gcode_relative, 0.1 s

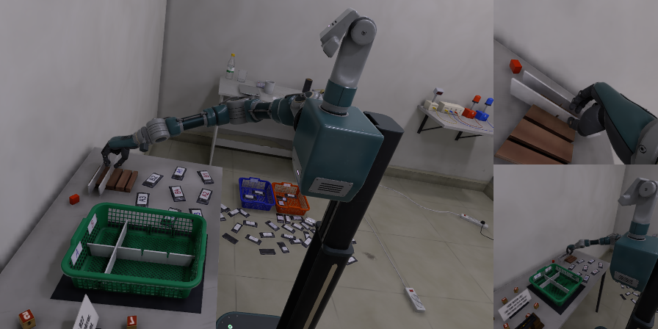R 692 -289 62, 27 -1 -96, 96 0 27, 14, tips 15 32 124, 24 61 126, 6 62 125, -10 41 66, -22 39 60. Base. Camera 371 823 784, -13 -86 -49, -98 4 21

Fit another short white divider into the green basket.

G91 G1 X-0.2 Y0.1 Z-4.9 A0.0 B0.0 C0.0 S13.8
